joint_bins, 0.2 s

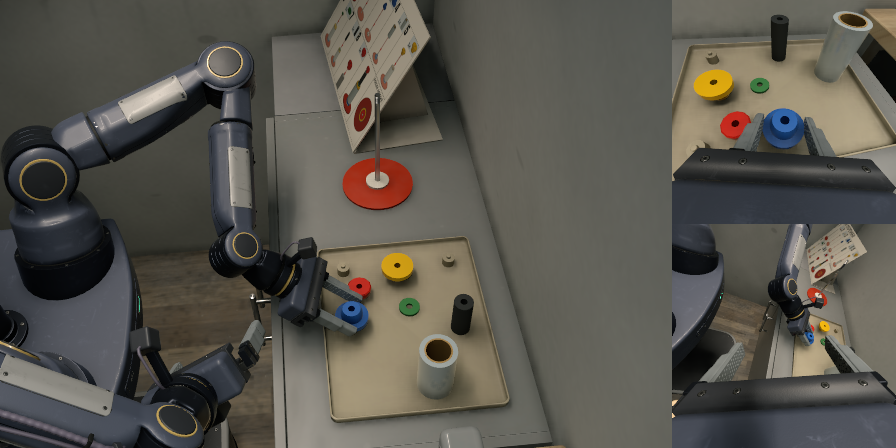R joints 28 0 4 118 38 73 28, 347 -193 271, 16 81 -57, 89 13 43, 110. L joints 20 76 49 116 28 -66 101, 533 -4 41, 77 -22 -60, -27 -96 0, 53. Torso joints 505. Base. Camera 478 -696 1074, 4 65 -76, 99 -11 -4

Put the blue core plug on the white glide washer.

128 128 128 128 128 128 128 255 132 109 138 134 147 130 123 96 128 128 128 128
